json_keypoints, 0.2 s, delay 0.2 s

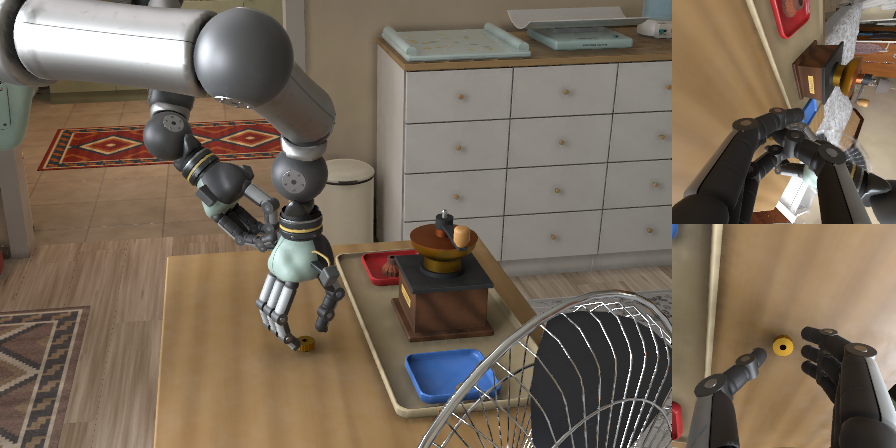R 444 -319 37, 0 -1 -100, -99 -11 0, 40, tips 0 -30 145, 23 28 146, 0 28 146, -23 28 147. L 465 -169 117, 51 -61 -61, 39 -47 79, 0, tips 0 -4 137, 23 11 139, 0 -11 149, -23 11 139. Base. Camera -12 -1372 663, 40 83 -38, 90 -44 -1
{"right": {"points": [443.6, -317.8, 157.1, 473.2, -315.2, 37.1, 414.0, -321.8, 37.2], "thumb": [0.0, -29.5, 144.7], "index": [23.0, 28.2, 146.2], "middle": [0.0, 27.7, 146.4], "ring": [-23.0, 27.8, 146.6]}, "left": {"points": [403.4, -96.2, 190.5, 468.4, -173.5, 125.0, 460.6, -164.1, 109.2], "thumb": [0.0, -4.2, 137.2], "index": [23.0, 11.5, 138.9], "middle": [0.0, -11.1, 148.5], "ring": [-23.0, 11.5, 138.7]}, "base": [0.0, 0.0, 0.000]}

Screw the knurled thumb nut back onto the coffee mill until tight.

{"right": {"points": [442.8, -318.1, 139.3, 473.0, -315.4, 19.4, 413.5, -321.9, 19.2], "thumb": [0.0, -29.9, 144.4], "index": [23.0, 28.4, 146.1], "middle": [0.0, 27.9, 146.4], "ring": [-23.0, 27.3, 146.8]}, "left": {"points": [403.2, -96.0, 190.5, 468.3, -173.4, 125.2, 460.5, -164.0, 109.3], "thumb": [0.0, 8.4, 141.7], "index": [23.0, -2.9, 146.1], "middle": [0.0, -7.2, 148.1], "ring": [-23.0, -2.9, 146.0]}, "base": [-0.1, 0.0, 0.000]}
